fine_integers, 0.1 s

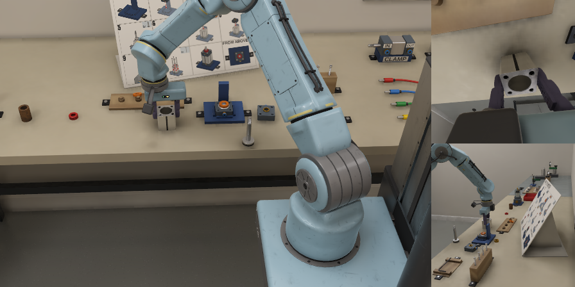R 417 -409 42, 0 0 -100, -100 -7 0, 47. Camera 323 706 901, -4 -75 -66, -100 5 1
41668,-40864,4186,23001,-21362,45,4664

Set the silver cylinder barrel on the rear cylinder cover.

41574,-40836,4786,23001,-21358,40,3684
